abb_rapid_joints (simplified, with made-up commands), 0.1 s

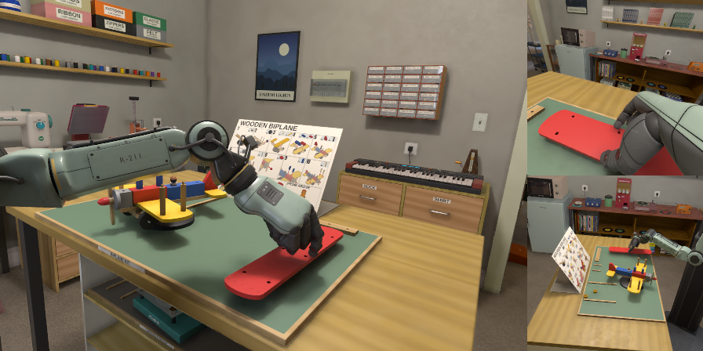R joints 91 3 100 -21 -62 70, 27 -571 62, 24 -41 -88, -85 -52 1, 32, tips 20 22 149, 19 91 150, 8 54 76, -14 50 68. Torso joints 755. Base. Camera -495 -254 332, 89 -40 -22, -40 -91 5
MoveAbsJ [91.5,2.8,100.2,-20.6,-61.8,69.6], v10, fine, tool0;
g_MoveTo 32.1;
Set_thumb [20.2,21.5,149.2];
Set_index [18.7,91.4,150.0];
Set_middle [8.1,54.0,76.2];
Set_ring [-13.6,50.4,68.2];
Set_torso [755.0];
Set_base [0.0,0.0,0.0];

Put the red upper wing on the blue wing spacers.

MoveAbsJ [90.6,0.7,108.3,-16.2,-66.5,62.5], v400, fine, tool0;
g_MoveTo 16.9;
Set_thumb [22.8,59.6,138.0];
Set_index [24.7,53.0,138.1];
Set_middle [8.1,53.5,76.8];
Set_ring [-13.6,50.5,68.0];
Set_base [-0.2,0.0,0.0];
